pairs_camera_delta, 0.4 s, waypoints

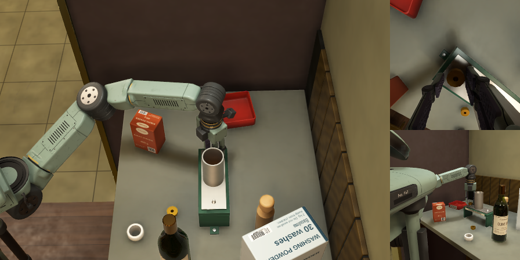R 54 61 1592, 4 60 80, 61 62 -49, 41. Base. Camera 1442, -4 -60 -80

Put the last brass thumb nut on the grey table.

position x=+1 y=+1 z=+1 rotation rx=+1.9 ry=+28.1 rz=+38.1 | base forward=+0 left=-1 turn_left=+0.0
